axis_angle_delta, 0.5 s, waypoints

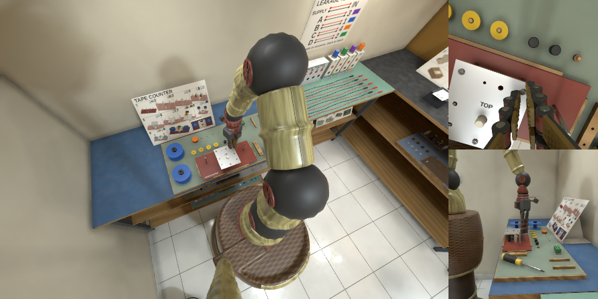R 448 -109 900, 0 0 -100, 27 -96 0, 8. Camera 34 159 1728, 43 -23 -87, -47 -88 0

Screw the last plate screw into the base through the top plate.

position: 0.0 0.3 0.0; rotation: 0.00 0.00 -1.00 17.7; gripper: 1.4
